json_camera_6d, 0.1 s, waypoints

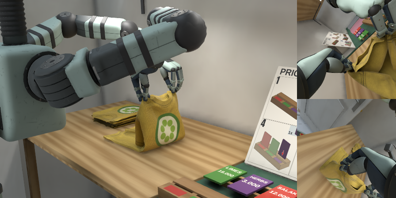R -19 -5 1245, 10 98 19, -68 -7 73, 1, tips 11 30 105, 18 43 106, 4 44 106, -11 38 102. L 81 -31 1333, 18 98 10, -68 5 73, 0, tips 13 -36 105, 18 -43 106, 3 -41 105, -10 -38 102. Base. Camera 465, -5 -97 -23
{"right": {"position": [-0.019, -0.005, 1.245], "rotation": [-0.724, 0.204, -0.658, -0.681, -0.069, 0.729], "gripper": 0.001, "thumb": [0.011, 0.030, 0.105], "index": [0.018, 0.043, 0.106], "middle": [0.004, 0.044, 0.106], "ring": [-0.011, 0.038, 0.102]}, "left": {"position": [0.081, -0.031, 1.333], "rotation": [-0.710, 0.203, -0.675, -0.681, 0.050, 0.731], "gripper": 0.000, "thumb": [0.013, -0.036, 0.105], "index": [0.018, -0.043, 0.106], "middle": [0.003, -0.041, 0.105], "ring": [-0.010, -0.038, 0.102]}, "base": [0.000, 0.000, 0.000]}

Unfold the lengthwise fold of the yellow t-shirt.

{"right": {"position": [-0.009, 0.003, 1.235], "rotation": [-0.696, 0.207, -0.687, -0.709, -0.048, 0.704], "gripper": 0.000, "thumb": [0.018, 0.069, 0.081], "index": [0.015, 0.019, 0.093], "middle": [0.004, 0.030, 0.098], "ring": [-0.011, 0.038, 0.102]}, "left": {"position": [0.091, -0.023, 1.323], "rotation": [-0.724, 0.204, -0.659, -0.668, 0.032, 0.744], "gripper": 0.000, "thumb": [0.019, -0.075, 0.080], "index": [0.014, -0.019, 0.093], "middle": [0.005, -0.030, 0.098], "ring": [-0.010, -0.039, 0.103]}, "base": [0.000, 0.000, 0.000]}
